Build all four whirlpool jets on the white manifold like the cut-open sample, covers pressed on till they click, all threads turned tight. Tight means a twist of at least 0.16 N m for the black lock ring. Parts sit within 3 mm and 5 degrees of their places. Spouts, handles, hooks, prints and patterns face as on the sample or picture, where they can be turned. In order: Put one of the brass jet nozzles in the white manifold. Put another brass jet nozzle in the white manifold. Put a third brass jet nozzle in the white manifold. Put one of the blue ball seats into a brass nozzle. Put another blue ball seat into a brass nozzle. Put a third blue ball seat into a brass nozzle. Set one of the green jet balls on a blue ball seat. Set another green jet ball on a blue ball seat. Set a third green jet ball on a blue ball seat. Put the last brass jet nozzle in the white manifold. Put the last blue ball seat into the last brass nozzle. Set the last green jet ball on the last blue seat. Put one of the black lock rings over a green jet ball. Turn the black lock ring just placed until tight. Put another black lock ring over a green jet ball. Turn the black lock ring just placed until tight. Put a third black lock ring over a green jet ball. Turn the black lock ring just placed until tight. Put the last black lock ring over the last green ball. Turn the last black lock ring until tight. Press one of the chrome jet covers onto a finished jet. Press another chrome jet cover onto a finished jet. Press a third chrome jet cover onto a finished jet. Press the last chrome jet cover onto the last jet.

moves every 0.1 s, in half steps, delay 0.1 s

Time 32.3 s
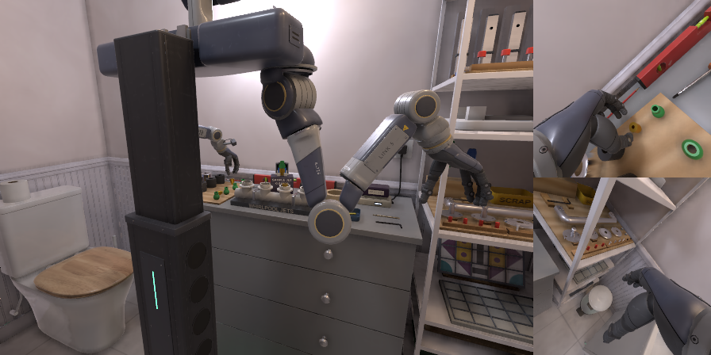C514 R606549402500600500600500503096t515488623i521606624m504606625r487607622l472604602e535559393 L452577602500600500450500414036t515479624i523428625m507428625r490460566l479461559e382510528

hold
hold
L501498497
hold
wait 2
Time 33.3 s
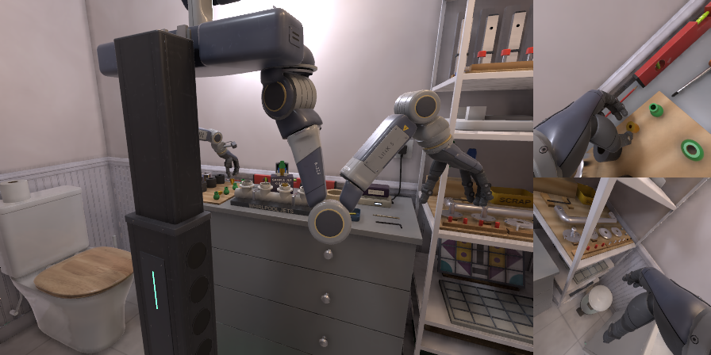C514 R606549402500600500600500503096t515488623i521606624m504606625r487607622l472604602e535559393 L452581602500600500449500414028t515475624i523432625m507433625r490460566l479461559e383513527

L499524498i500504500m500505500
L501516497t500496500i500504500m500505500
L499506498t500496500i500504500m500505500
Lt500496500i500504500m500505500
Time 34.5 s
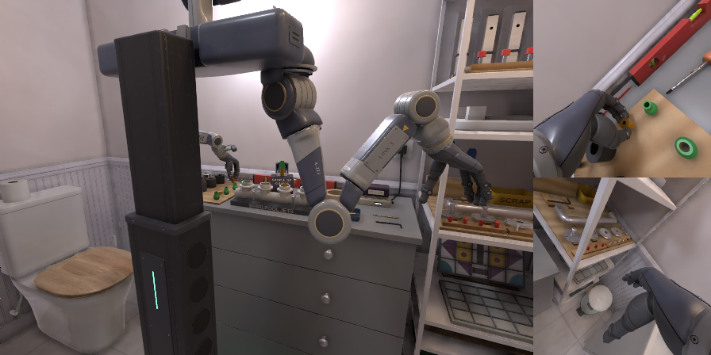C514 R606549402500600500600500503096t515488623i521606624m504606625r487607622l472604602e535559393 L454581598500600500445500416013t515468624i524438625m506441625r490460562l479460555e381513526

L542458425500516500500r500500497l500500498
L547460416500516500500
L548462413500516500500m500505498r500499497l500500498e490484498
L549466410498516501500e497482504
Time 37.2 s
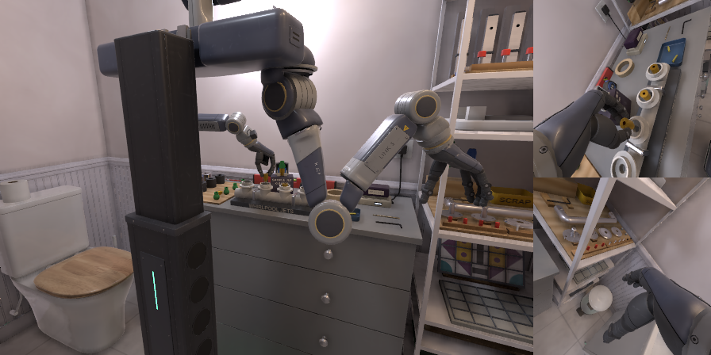C514 R606549402500600500600500503096t515488623i521606624m504606625r487607622l472604602e535559393 L497561523501600500411501455013t515468624i524439625m506441625r490458556l478458551e398510536

L496516502501502502500
L496520502501512502500
L497520499500524500500
L497518499500530500500
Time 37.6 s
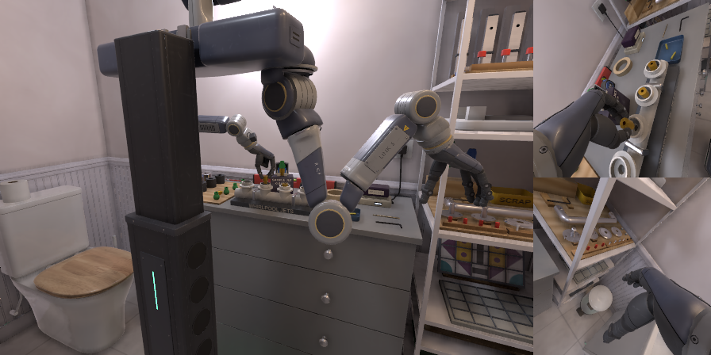C514 R606549402499600500600501503096t515488623i521606624m504606625r487607622l472604602e535559393 L497564523500600500408500461013t515468624i524439625m506441625r490458556l478458551e397510535

L497514499500530500500
L497510499499530498500e493472504
L497506499499528498500t500492498i499505499m500504499r499499500e496472504
L498502501500516500500t500493498m500503499
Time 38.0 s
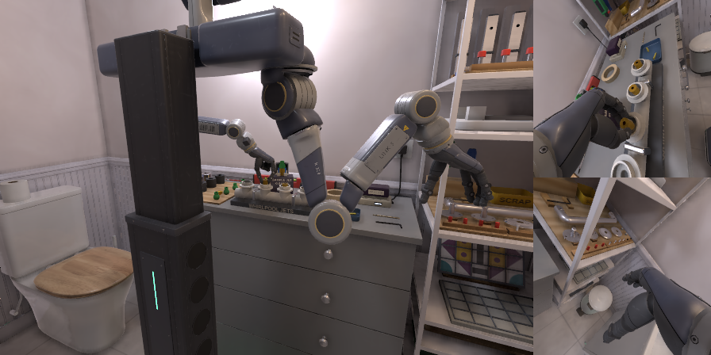C514 R606549402500600500600500503096t515488623i521606624m504606625r487607622l472604602e535559393 L497568524500600500401500484013t515468624i524439625m506441625r490458556l478458551e395505536

L499500498500506500500i499504499
hold
Lt500493498l500500501
Lt500495499i499503499m500502499
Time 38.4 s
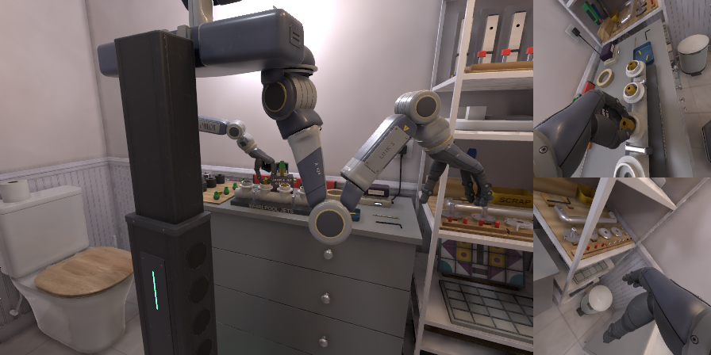C514 R606549402500600500600500503096t515488623i521606624m504606625r487607622l472604602e535559393 L497568524500600500401500489014t515469624i524438625m506441625r490457556l478458551e395505536

L497500499t500498500i500501500m500501500l501500500
Lt500501500i500499500m500499500l500500499
L497502499t500502500i500498500m500498500
Lt500504500i500497500m500497500
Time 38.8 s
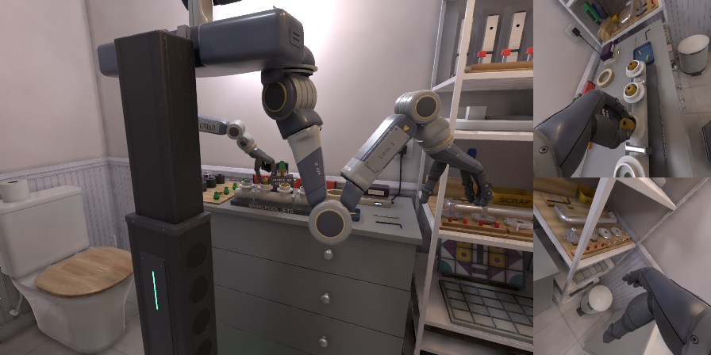C514 R606549402500600500600500503096t515488623i521606624m504606625r487607622l472604602e535559393 L497568524500600500401500489016t515469624i524437625m506440626r489457556l478458550e395505536

Lt500505500i500495500m500495500
L497498499t500515500i500486500m500483500r500502503l500500501
L497490499500494500500t500523500i500478500m500476499r500501503l501502505
L494480501500490500500t500517500i500486500m500479499r500502506l502503505
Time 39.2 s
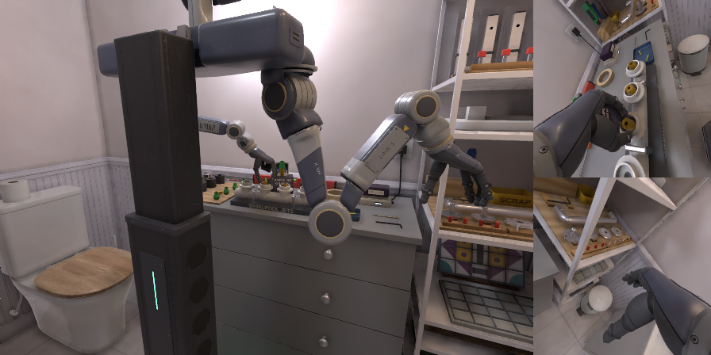C514 R606549402500600500600500503096t515488623i521606624m504606625r487607622l472604602e535559393 L497568524500600500401500488035t515478624i524428625m506428625r490458558l477458551e395505536

L479474511500482500500t500505500i500496500m500494500r500500504l501502505
L457476522500474500500t500498500i500502500m500503500r500500502l500500503
L435484535500472500500r500500502l500499503
L416490547500472500500m500503500r500500502l501500502e423486458
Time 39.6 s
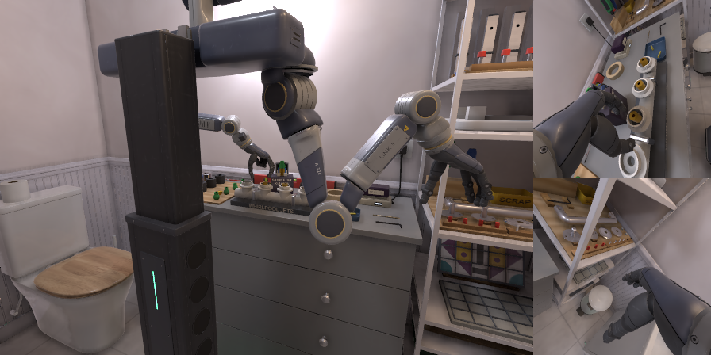C514 R606549402499600500600501503096t515488623i521606624m504606625r487607622l472604602e535559393 L489563529500600500405500470053t515487624i524420625m506419625r490459563l478461557e386504532

L407496552500470500500e416484449
L406500550500470500500r500500502l501500501e422486443
L407500547500472500500l500500501e428490438
L406502545501472502500r500501501e434486437
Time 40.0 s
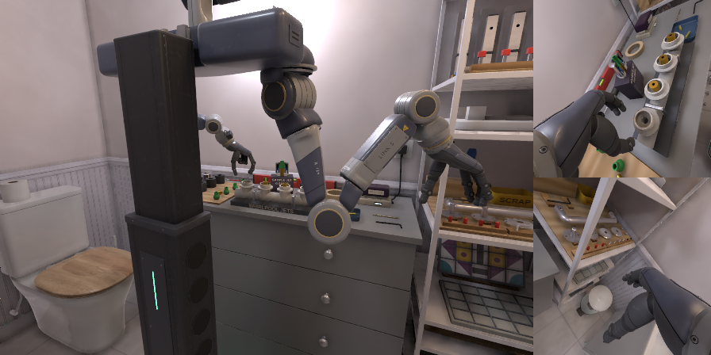C514 R606549402500600500600500503096t515488623i521606624m504606625r487607622l472604602e535558393 L468562540500600500414500449052t515487624i524420625m506420625r490459565l479461559e368501519

L405504546501472502500r500501501e442488435
L404506544500472500500e448488432
L402506541500470500500e455486433
L402506536500470500500
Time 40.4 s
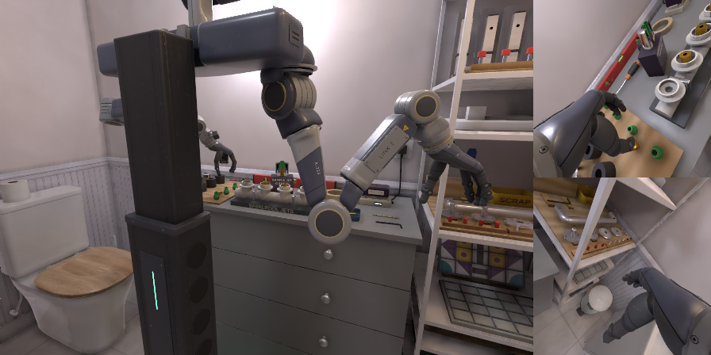C514 R606549402500600500600500503096t515488623i521606624m504606625r487607622l472604602e535558393 L449563549500600500426500433052t515487624i524420625m506420625r490460566l478461560e358498507

L401506535500472500500
L400508533501472502500
L399508531501472502500e478490444
L399510527500470500500e482488446
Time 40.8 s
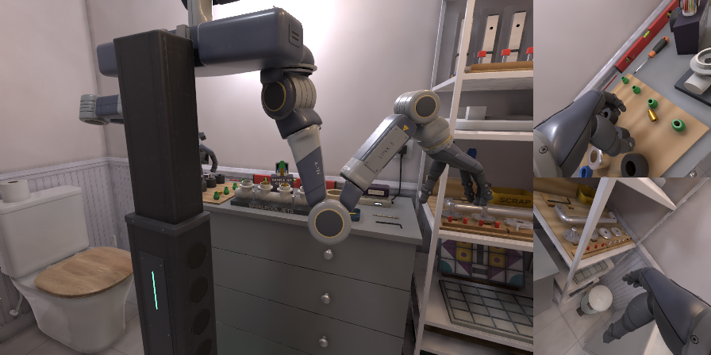C514 R606549402500600500600500503096t515488623i521606624m504606625r487607622l472604602e535558393 L424565558500600500445500417052t515487624i524420625m506420625r490460566l478461560e349496489

L397510523500470500500
L397510523500472500500
L398512520501472502500e493500459
L399514518500470500500e495480473
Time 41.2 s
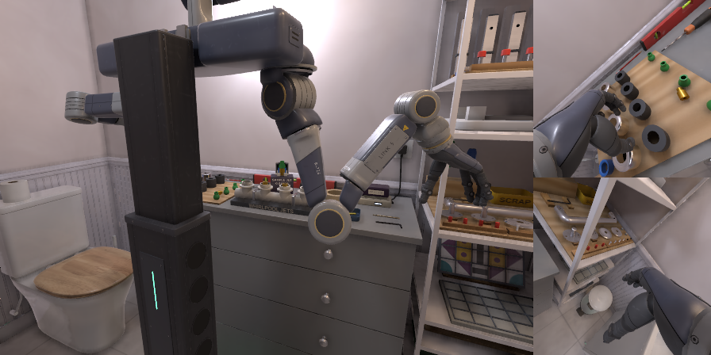C514 R606548402500600500600500503096t515488623i521606624m504606625r487607622l472604602e535558393 L401568563500600500465500406052t515487624i524420625m506420625r490460566l478461560e346495479

Re504502498 L397518519500470500500e497452490
L399520518501472502500e499452498
L407518516501472502500e502470504
L419520512500472500500e501492502
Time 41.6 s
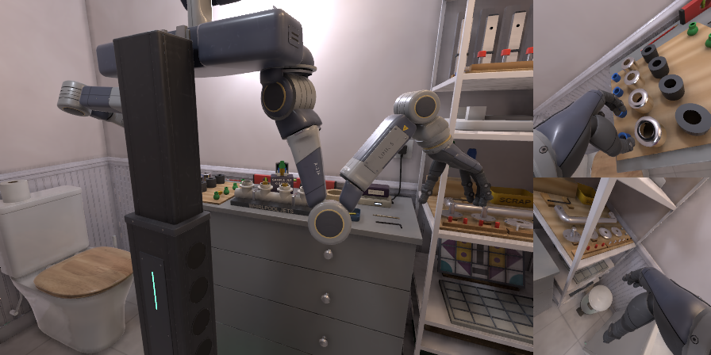C514 R606549402500600500600500503096t515488623i521606624m504606625r487607622l472604602e535559393 L382572567500600500484500401052t515487624i524420625m506420625r490460566l478461560e346488477

L444520508500476500500e499510498
L469518505500482500500e499516498
Re498498501 L487508502501490502500e501508502
hold
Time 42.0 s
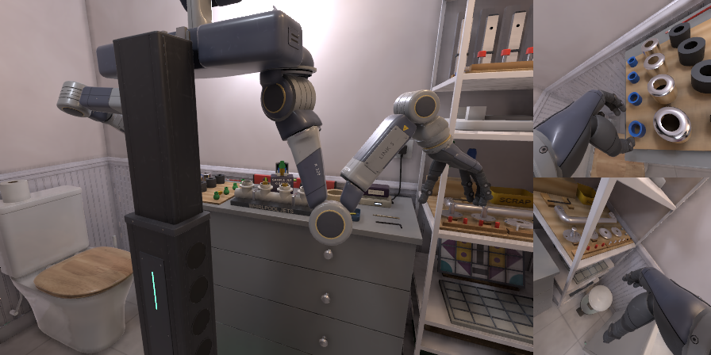C514 R606549402500600500600500503096t515488623i521606624m504606625r487607622l472604602e536559393 L371576569500600500500500400052t515487624i524420625m506420625r490460566l478461560e346489477

hold
hold
hold
L499498498
L499508498t500495500i500505500m500505500
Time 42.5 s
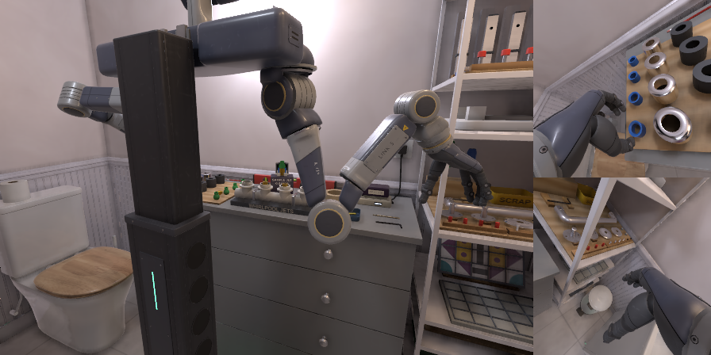C514 R606549402500600500600500503096t515488623i521606624m504606625r487607622l472604602e535558393 L371576569500600500501500400052t515487624i524420625m506420625r490460566l478461560e346489478

L501526497
L503538496i500505500m500504500
L501542497t500496500i500505500m500504500
L499536498m500504500
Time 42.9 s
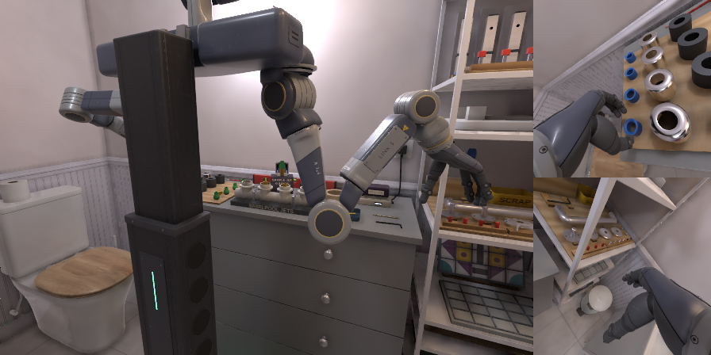C514 R606549402500600500600500503096t515488623i521606624m504606625r487607622l472604602e535558393 L371584568500600500501500400041t515482624i524426625m506426625r490460566l478461560e346495478

L499524498t500497500i500504500m500504500
L501512497t500497500i500504500m500504500
L501504497t500496500i500504500m500504500
L499500498i500504500m500504500
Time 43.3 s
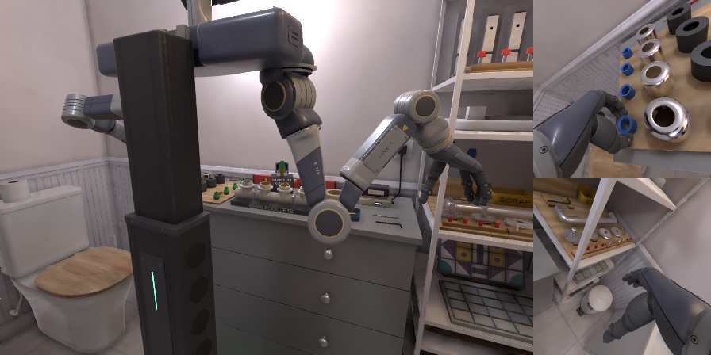C514 R606548402500600500600500503096t515488623i521606624m504606625r487607622l472604602e535558393 L371588568500600500501500400032t515478624i524431625m506431625r490460566l478461560e347498478

Lt500501500i500504500m500504500
Lt500499500i500501500m500501500
Lt500493499i500501499m500501499r500500499l501500499
L499492498500502500500t501487498i499502499m500502499r500500497l501500497
L499478498500506500500i499504499m500504499e498468505
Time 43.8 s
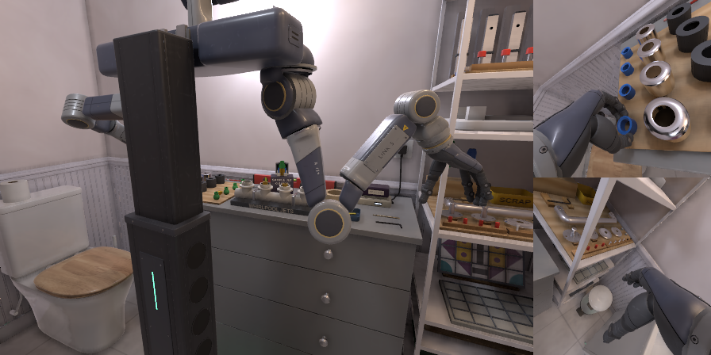C514 R606549402500600500600500503096t515488623i521606624m504606625r487607622l472604602e535558393 L371587568500600500500500400030t515477624i524432625m506432625r490460565l479461559e347497478

L502460499500510500500t501489498i499506499m500506498r500500497l501500497e498448510
L504442498500514500500m500507498r500500497
L519436493500518500500l501500498
L545444486500518500500m500506498r500500497l500500498e503452496
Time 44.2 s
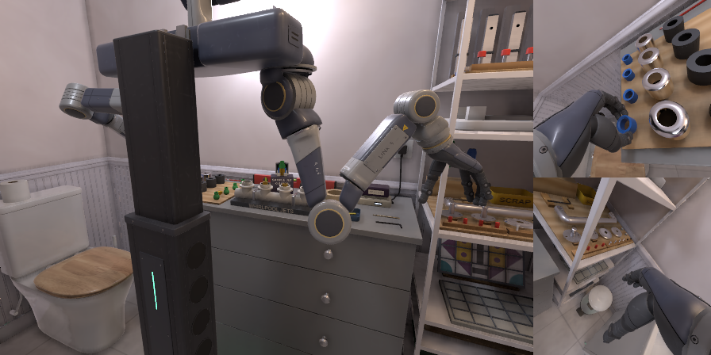C514 R606548402500600500600500503096t515488623i521606624m504606625r487607622l472604602e535559393 L371578568499600500492500400029t515476624i524433625m506432625r490460561l479461556e347485479

L571456482499518498500e504462504
L590464479499518498500r500499497l500500498e505474509
L600470476500518500500e505486513
L604476474500518500500e506498521
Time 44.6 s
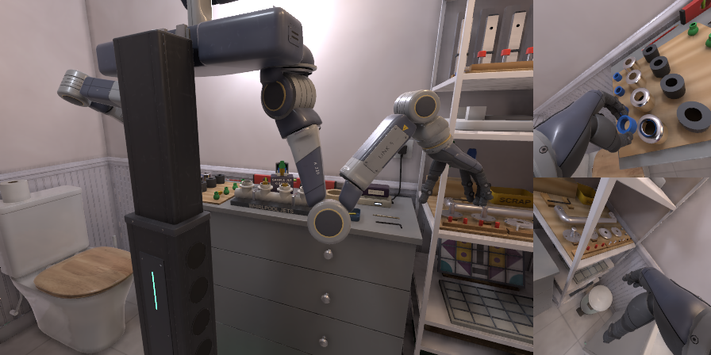C514 R606549402500600500600500503096t515488623i521606624m504606625r487607622l472604602e535558393 L385569565500600500479500402029t515476624i524433625m506432625r490460559l479461554e347480480

L605480473500518500500r500499498l500499499e504508525
L605482473502520499500e505512531
L604484474501520497500
L604488474499518498500r500498499l500499499
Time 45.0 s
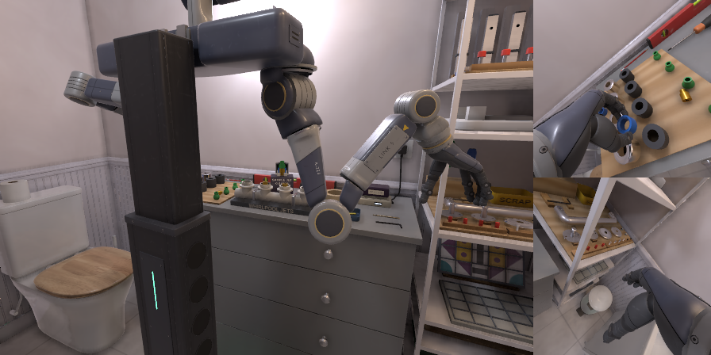C514 R606548402500600500600500503096t515488623i521606624m504606625r487607622l472604602e535558393 L412564559500600501463500407029t515476624i524433625m506432625r490459557l478460552e349482488

L604488472500518500500
L604488470500518500500e526524565
L604490467499518498500e531522570
L604492465499518498500e540526574
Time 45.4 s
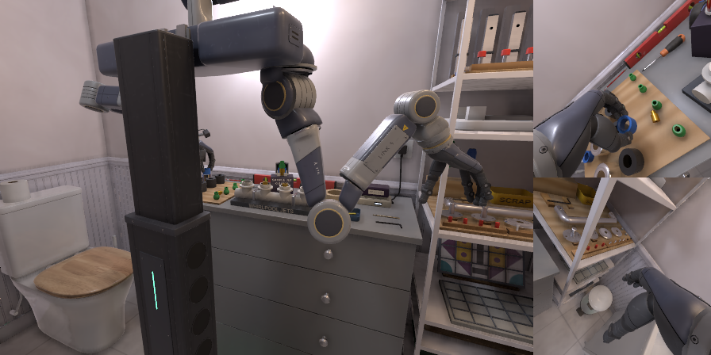C514 R606549402500600500600500503096t515488623i521606624m504606625r487607622l472604602e535559393 L435562553500600500451500413029t515476624i524433625m506432625r490457556l478459551e354488502

L601492465500518500500e549522578
L602492462500518500500e559520580
L601492460500518500500e567522578
L599492456500518500500e576524574
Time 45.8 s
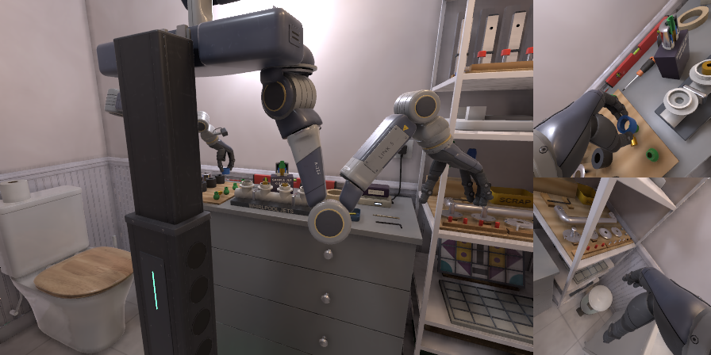C514 R606549402500600500600500503096t515488623i521606624m504606625r487607622l472604602e535559393 L458560545500600500439500421029t515476624i524433625m506432625r490457556l478459551e367493519

L596492456502518499500e586518568
L596494456501518497500e590512562
L597496453499518498500
L596496451500518500500
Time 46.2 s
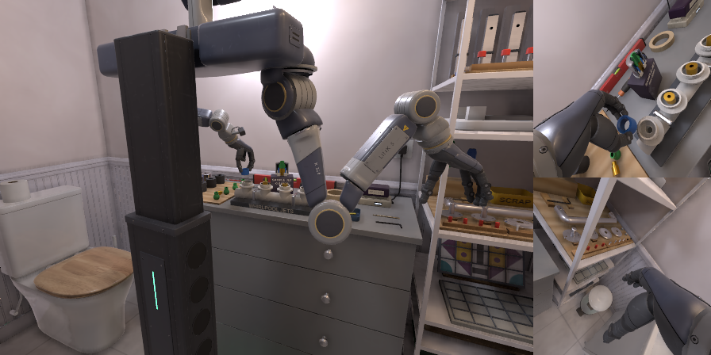C514 R606549402500600500600500503096t515488623i521606624m504606625r487607622l472604602e536559393 L481559536500600500429500430029t515476624i524433625m506432625r490457556l478459551e387496534

L596494451500520500500e609508539
L595496449500520500500e609504530
L594496450501518497500e604508519
L593498448499518498500e604508510
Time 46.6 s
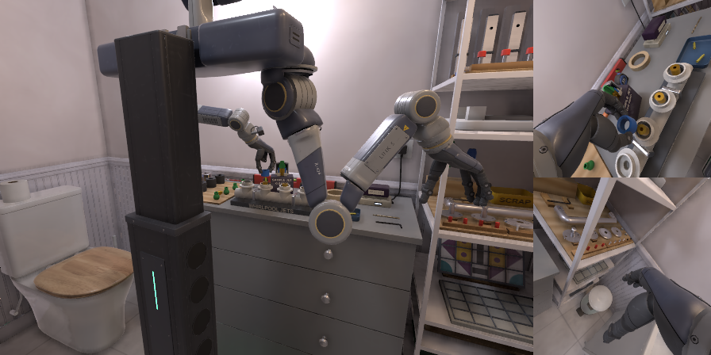C514 R606549402500600500600500503096t515488623i521606624m504606625r487607622l472604602e535559393 L500558526499600500420500440029t515476624i524433625m506432625r490457556l478459551e406498540

L593500448500518500500e606508502
L593502448502518499500e605506494
L590502452501518497500e597504487
L585504455499518498500e583508482
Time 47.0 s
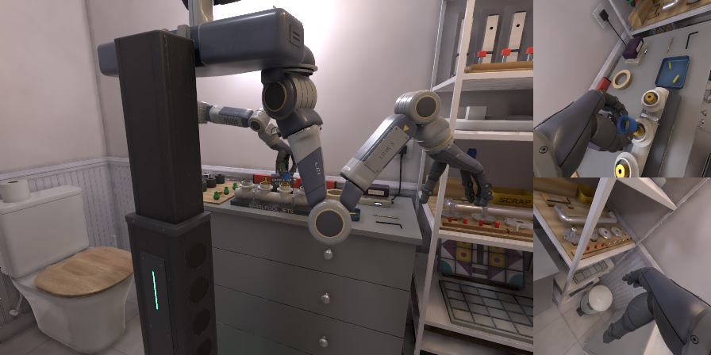C514 R606549402500600500600500503096t515488623i521606624m504606625r487607622l472604602e535559393 L521558515499600500413500451029t515476624i524433625m506432625r490457556l478459551e429499540

L564508463499516498500e563506484
L539512476501514497500e537508488
L517510489501510497500
hold
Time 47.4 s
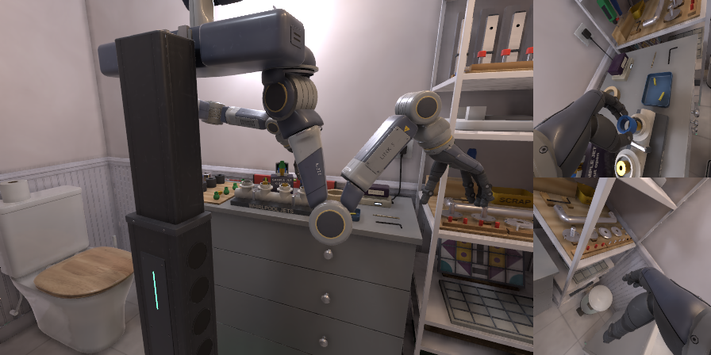C514 R607549402499600500600501503096t515488623i521606624m504606625r487607622l472604602e535558393 L537561507500600500407500464029t515476624i524433625m506432625r490457556l478459551e444501537

hold
L497498499
hold
L497502499
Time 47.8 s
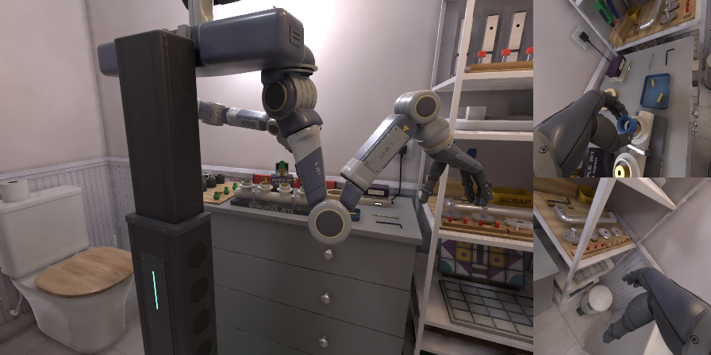C514 R606549402499600500600500503096t515488623i521606624m504606625r487607622l472604602e535559393 L538561507501600500407501464029t515476624i524433625m506432625r490457556l478459551e444501537

L496510500
L496516502500508500500
L496516502501522502500
L496516500501534502500
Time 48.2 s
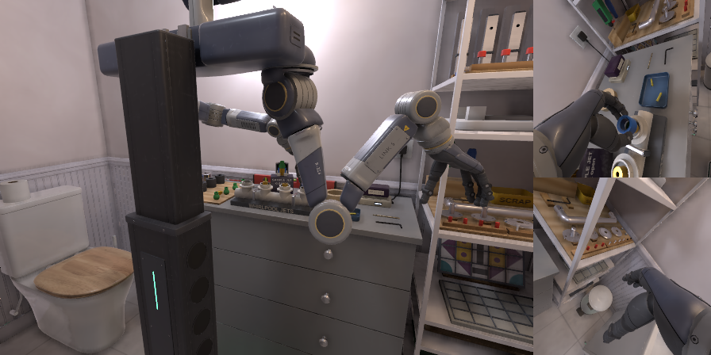C514 R606549402499600500600501503096t515488623i521606624m504606625r487607622l472604602e535559393 L538563507500600500406500467029t515476624i524433625m506432625r490457556l478459551e444502537

L497516499500536500500
L497514499499536498500e488496504
L496510502500536500500
L498504501500528500500
